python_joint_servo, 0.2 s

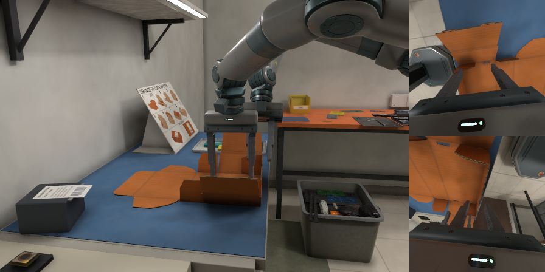R joints 114 20 -133 106 -46 22 -42, 574 32 98, 1 57 -82, -100 0 -1, 45. L joints 107 27 -121 93 -73 68 -32, 641 154 82, -2 -1 -100, 100 -1 -2, 85. Torso joints 647. Base. Camera 562 947 374, 18 -96 -23, -98 -18 -2
right.servo_j([1.994, 0.353, -2.320, 1.852, -0.797, 0.379, -0.725])
right.gripper.move(0.045)
left.servo_j([1.874, 0.467, -2.103, 1.617, -1.280, 1.184, -0.565])
left.gripper.move(0.085)
torso.move(0.647)
base.move(0.000, 0.000, 0.000)

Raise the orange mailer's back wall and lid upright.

right.servo_j([1.943, 0.282, -2.355, 1.835, -0.824, 0.296, -0.695])
left.servo_j([1.870, 0.471, -2.114, 1.637, -1.309, 1.157, -0.537])
